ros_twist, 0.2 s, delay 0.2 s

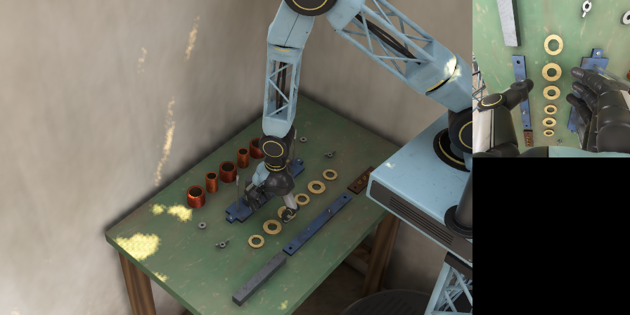R 448 255 897, 0 0 -100, 100 6 0, 75, tips 0 -47 176, 30 44 178, 0 51 179, -30 44 178. Camera -344 1143 2269, 52 -49 -70, -69 -72 -1

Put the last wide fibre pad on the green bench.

twist: {linear: {x: 0.000, y: 0.000, z: 0.212}, angular: {x: 0.00, y: 0.00, z: 0.00}}
gripper: {position: 0.101}
thumb: {thumb_x: 0.000, thumb_y: -0.012, thumb_z: 0.000}
index: {index_x: 0.000, index_y: 0.011, index_z: 0.001}
middle: {middle_x: 0.000, middle_y: 0.009, middle_z: 0.004}
ring: {ring_x: 0.000, ring_y: 0.009, ring_z: 0.000}
